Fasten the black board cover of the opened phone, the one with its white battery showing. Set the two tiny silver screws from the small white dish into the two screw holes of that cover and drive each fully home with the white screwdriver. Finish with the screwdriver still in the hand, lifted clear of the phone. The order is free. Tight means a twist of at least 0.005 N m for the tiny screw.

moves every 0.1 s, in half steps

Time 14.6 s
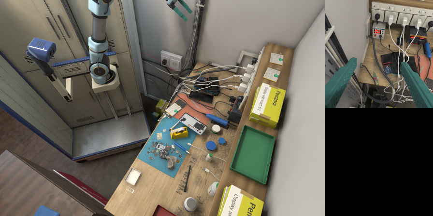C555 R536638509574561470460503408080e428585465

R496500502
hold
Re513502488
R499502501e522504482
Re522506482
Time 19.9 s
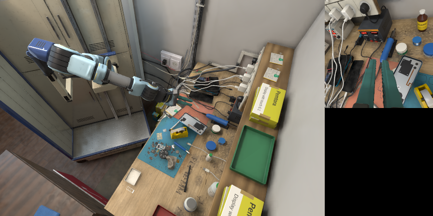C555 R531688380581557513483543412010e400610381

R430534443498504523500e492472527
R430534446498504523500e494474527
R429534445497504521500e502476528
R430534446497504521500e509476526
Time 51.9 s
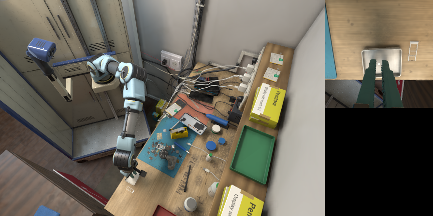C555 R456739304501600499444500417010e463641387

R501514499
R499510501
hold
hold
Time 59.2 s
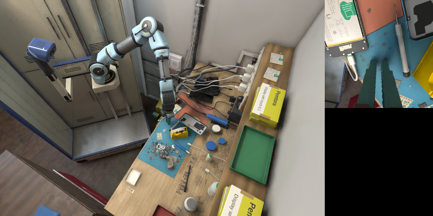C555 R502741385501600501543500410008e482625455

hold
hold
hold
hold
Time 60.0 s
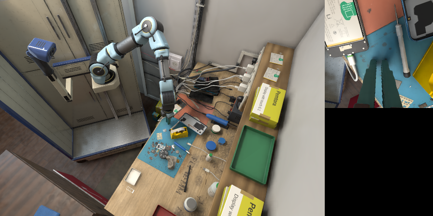C555 R502741385501600501543500410008e482625455

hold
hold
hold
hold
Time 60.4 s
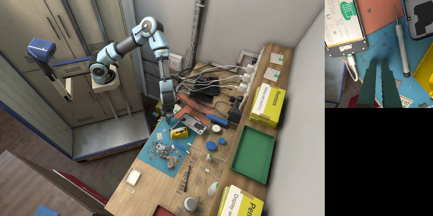C555 R502741385501600501543500410008e482625455

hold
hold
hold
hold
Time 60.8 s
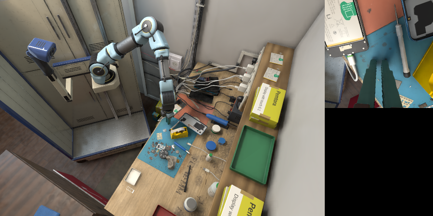C555 R502741385501600501543500410008e482625455

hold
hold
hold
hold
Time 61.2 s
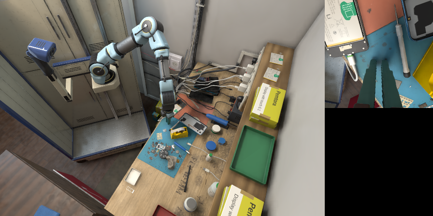C555 R502741385501600501543500410008e482625455

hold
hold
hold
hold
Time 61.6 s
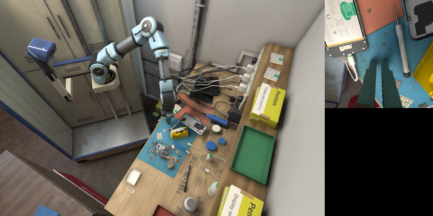C555 R502741385501600501543500410008e482625455

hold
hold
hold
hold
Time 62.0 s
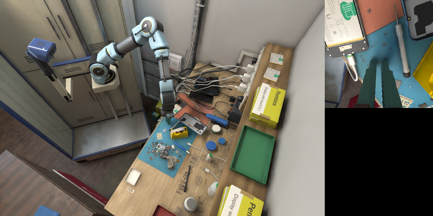C555 R502741385501600501543500410008e482625455

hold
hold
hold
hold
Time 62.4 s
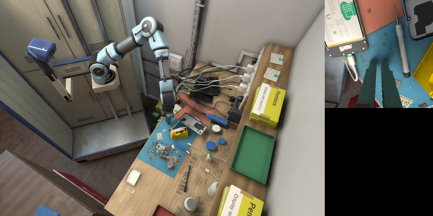C555 R502741385501600501543500410008e482625455

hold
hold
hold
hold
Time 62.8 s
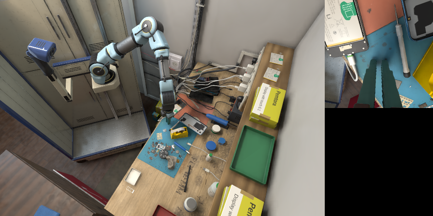C555 R502741385501600501543500410008e482625455

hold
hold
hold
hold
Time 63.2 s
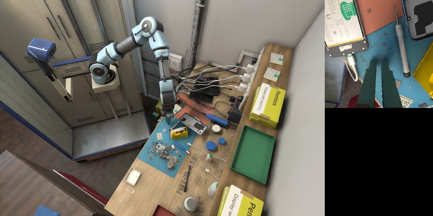C555 R502741385501600501543500410008e482625455

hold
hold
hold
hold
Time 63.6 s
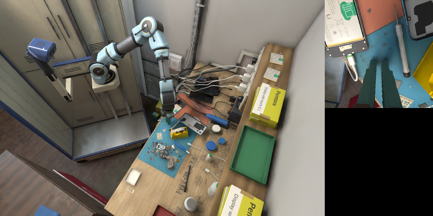C555 R502741385501600501543500410008e482625455

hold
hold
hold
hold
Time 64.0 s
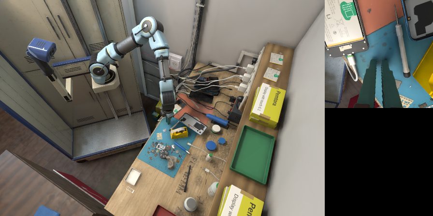C555 R502741385501600501543500410008e482625455

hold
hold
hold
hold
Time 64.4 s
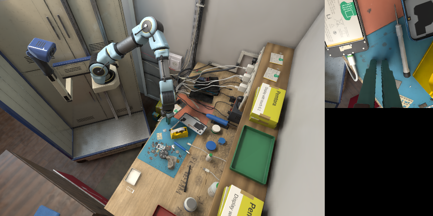C555 R502741385501600501543500410008e482625455

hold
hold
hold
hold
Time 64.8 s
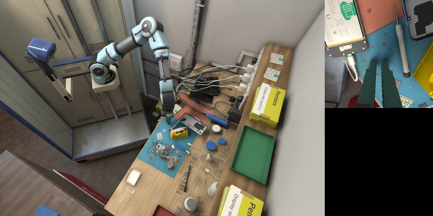C555 R502741385501600501543500410008e482625455

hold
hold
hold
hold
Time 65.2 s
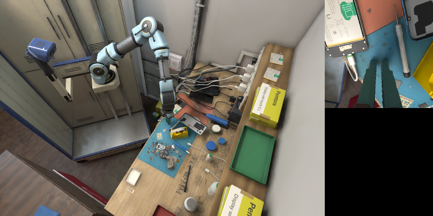C555 R502741385501600501543500410008e482625455

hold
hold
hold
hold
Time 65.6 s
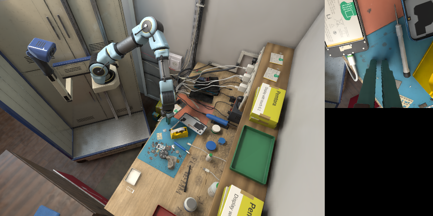C555 R502741385501600501543500410008e482625455

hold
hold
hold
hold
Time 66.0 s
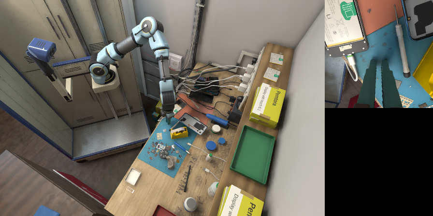C555 R502741385501600501543500410008e482625455

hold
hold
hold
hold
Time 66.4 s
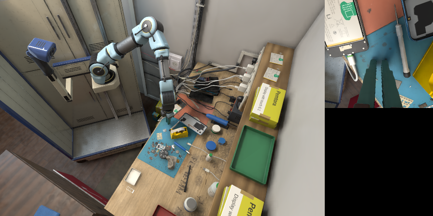C555 R502741385501600501543500410008e482625455

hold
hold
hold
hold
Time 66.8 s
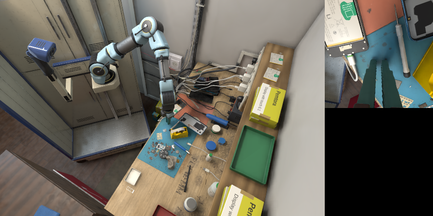C555 R502741385501600501543500410008e482625455

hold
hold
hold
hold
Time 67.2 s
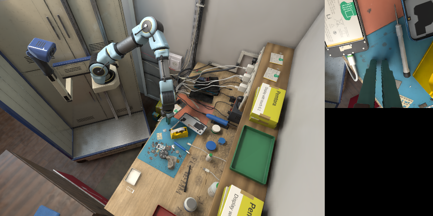C555 R502741385501600501543500410008e482625455

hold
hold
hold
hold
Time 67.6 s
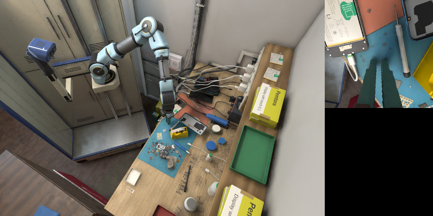C555 R502741385501600501543500410008e482625455

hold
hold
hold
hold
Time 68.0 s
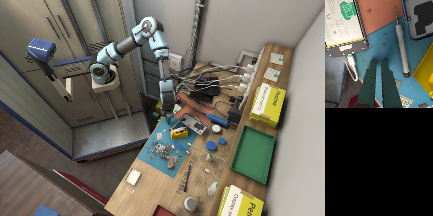C555 R502741385501600501543500410008e482625455

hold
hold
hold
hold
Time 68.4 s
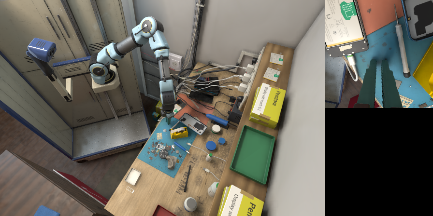C555 R502741385501600501543500410008e482625455

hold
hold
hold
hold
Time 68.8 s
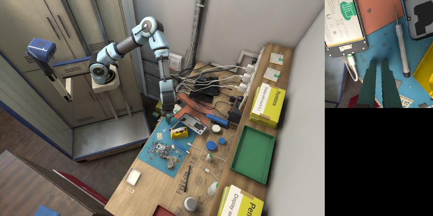C555 R502741385501600501543500410008e482625455

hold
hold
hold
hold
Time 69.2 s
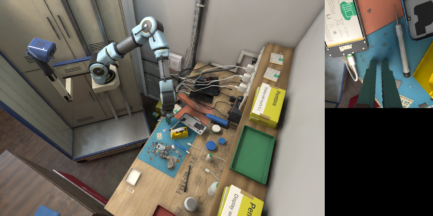C555 R502741385501600501543500410008e482625455

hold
R497498500
R497492500
R499486501500508500500
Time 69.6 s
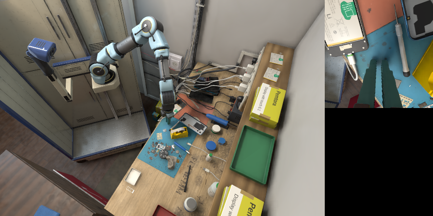C555 R502741385501600501543500410008e482624455

R499486501500544500500
R494490500497582500500
R493494502497598500500
R492496500499600499500
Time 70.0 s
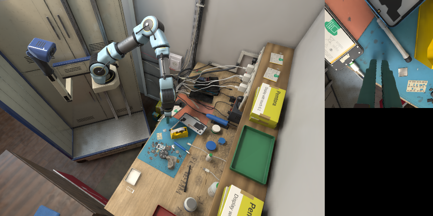C555 R502738385501600500493500400008e484627460

R490498499499600499500e517534523
R487498499499600499500e517534523
R486500501499600499500e515532519
R484500499500602500500e515530516
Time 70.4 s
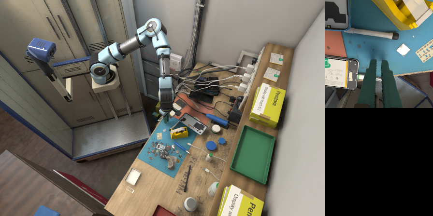C555 R499738384500600499425500433008e487634465

R484500499500602500500e514532515
R484502499499600499500e512530513
R483504501499600499500e511528512
R483502501499602499500e512530511
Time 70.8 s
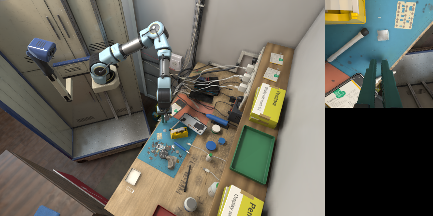C555 R496738384500600499400500505008e490640468

R484502499499602499500e512532508
R484504499499600499500e510530506
R484506499500600500500e510528504
R487504499500602500500e510528501
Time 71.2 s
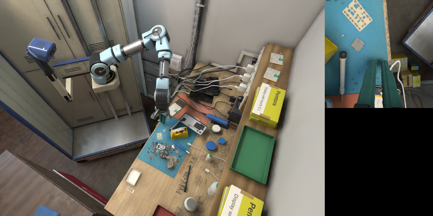C555 R493739384499600499432500573008e492647470

R489504501499602499500e509528502
R490504502499600499500e507526504
R492502500499600499500e507524501
R496500502500594500500
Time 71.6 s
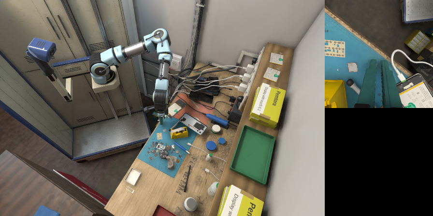C555 R492740384499600500502500600008e493652471

R497500500500558500500
R497500500500520500500
hold
R499500501
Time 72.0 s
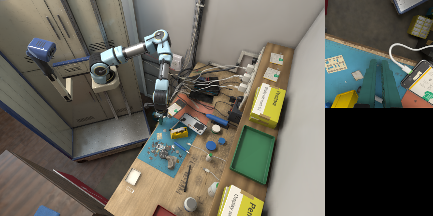C555 R491739384499600501528500596008e494654471

hold
R497504500500496500500
R497506500
R497508500500496500500
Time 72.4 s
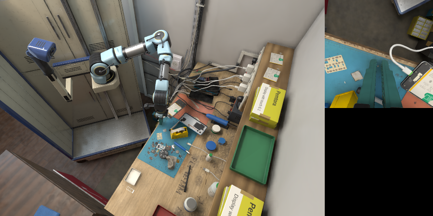C555 R491740383498600501526500596008e494654471

R497508500499496499500
R496506502
R496504502
hold
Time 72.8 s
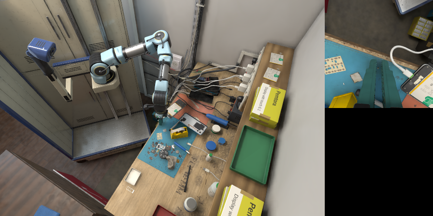C555 R491742383499600500525500597008e494654471

hold
hold
R500500500
R500502500
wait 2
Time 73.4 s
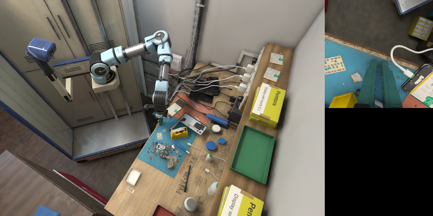C555 R491742383499600500525500597008e494654470

hold
hold
R497502500
hold
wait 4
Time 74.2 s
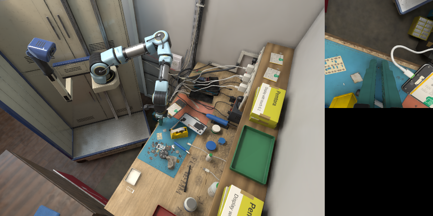C555 R491742383499600500525500597008e494654470

R499502501500500500497
hold
hold
hold
hold
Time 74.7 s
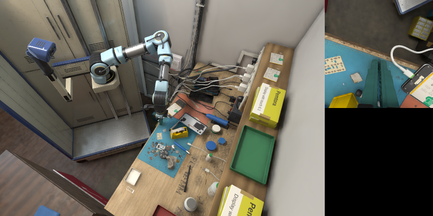C555 R491742383499600500525500597003e494654470

hold
R497496500500492500500
R497492500500484500500
R500484500500470500500
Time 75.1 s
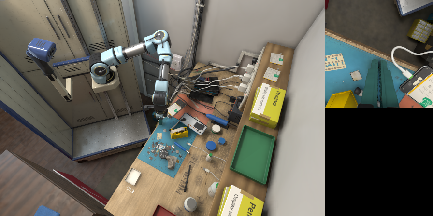C555 R491741383499600500516500599003e494654470

R500480500500456500500e496486502
R501480501500440500500e495484503
R504482504500428500500
R507484507501422501500
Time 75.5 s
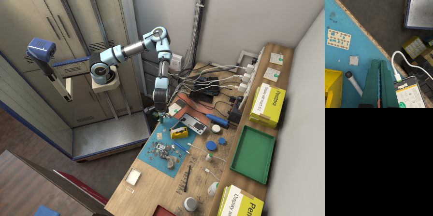C555 R492736383499600500468500595003e492649471

R509488511500420503500
R511488512499418501500
R512490511500418500500
R512490511500418500500e489476503
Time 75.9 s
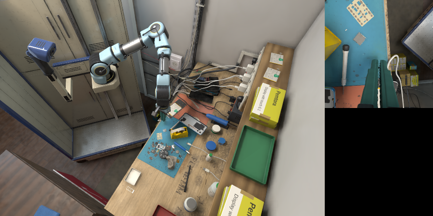C555 R495734386499600499419500558003e490642472

R512490511500418500500e489478506
R514490515497416500500
R517490517494418498500
R515492522491418495500
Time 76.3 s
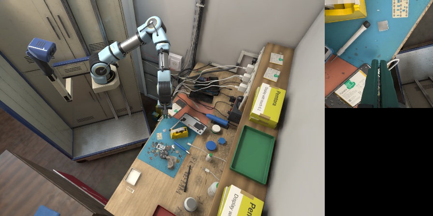C555 R499732389502600495400502499003e486636474

R515494522488418492500
R518494524488418492500e473462521
R517492526487418494500e471464517
R517494529485418492500
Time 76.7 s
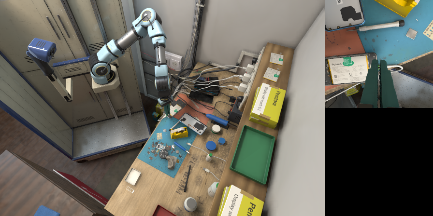C555 R503730394513599490420504440003e480627479

R516494527487420491500e455432481
R514494529489420488500e452424460
R515494532491422484500e455430452
R515498535493426475500e450432426
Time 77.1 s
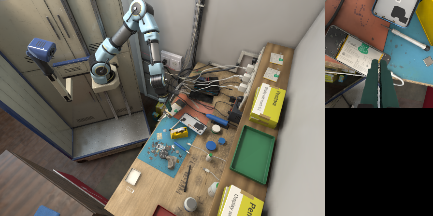C555 R507729401529595494469504405003e470612473

R512498535498428469500
R512496535502430462500
R515496537505430459500
R515498537507430456500
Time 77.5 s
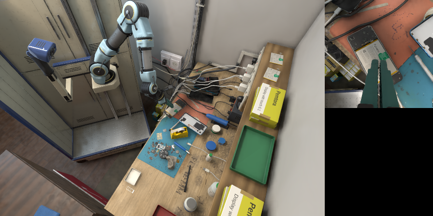C555 R510728409554583517522506403003e465605455

R514502539512432454500e545546417
R512504538519436452500e553566405
R512508538527440452500
R510514533530448457500
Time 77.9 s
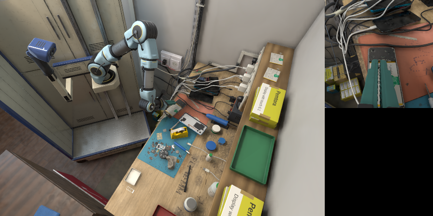C555 R514729416562556555565502424003e475618435

R507518528531458466500
R504518522524470476500
R501518514515482484500
R499514507508490491500
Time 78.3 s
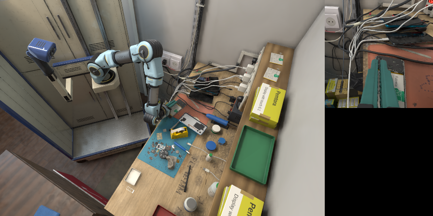C555 R515733420557536573579500438003e481633421

R499510501
R499504501500500500500
hold
hold
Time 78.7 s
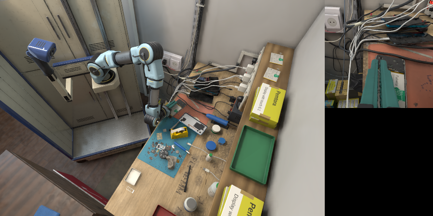C555 R515734420557535574579500439003e481635420

R501502511
R507504522
R512504535
R514506542
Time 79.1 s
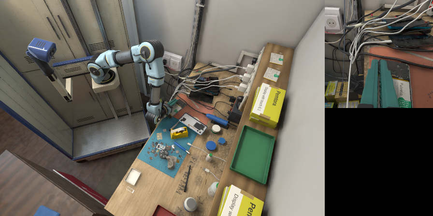C555 R518735426557535574579500439003e482634422

R515508540
R515510535
R508510524
R503512511
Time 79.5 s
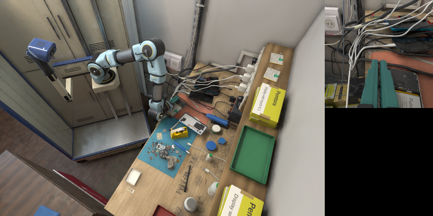C555 R520737432557535574579500439003e484635426

R500510506
R500508503
R499506501
R497504500e506506505
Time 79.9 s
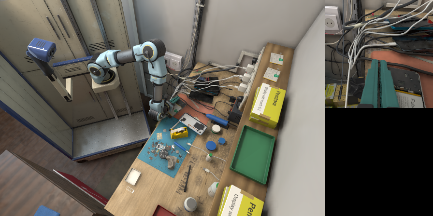C555 R521738432557535574579500439003e484636426

hold
hold
R497504500
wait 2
R497500500
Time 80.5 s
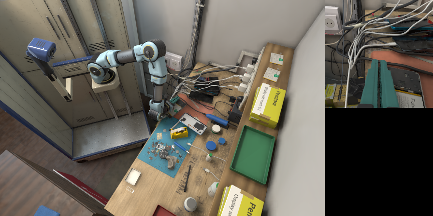C555 R521738432557535574579500439003e485637427

R497496500
R497492500
R500490500
R505494497
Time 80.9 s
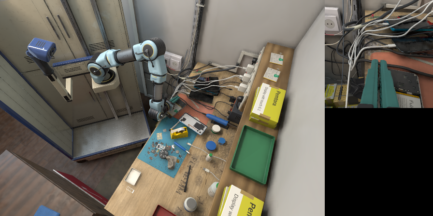C555 R521736432557535574579500439003e484635427

R508498494
R508500494
R507502495
R504502498
